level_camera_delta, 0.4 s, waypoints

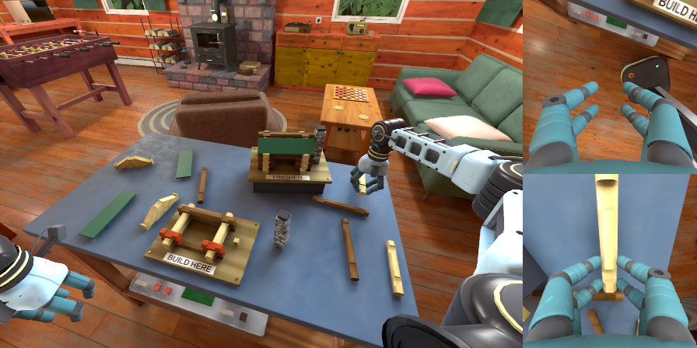R 356 523 512, 1 100 0, 94 -1 -33, 16, tips 19 -17 130, 19 15 131, -19 16 131, -19 -16 131. L -352 432 123, 0 100 0, 100 0 2, 31, tips 18 24 131, 19 -23 131, -19 -24 131, -19 24 131. Base. Head -23 42. Camera 572, 0 67 74, 100 0 0

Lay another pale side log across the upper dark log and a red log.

R376427423500499501485t500509497i500485494m500487495r500514495 L500500500500500500501t500500500i500500500m500500500r500501500 B500500500
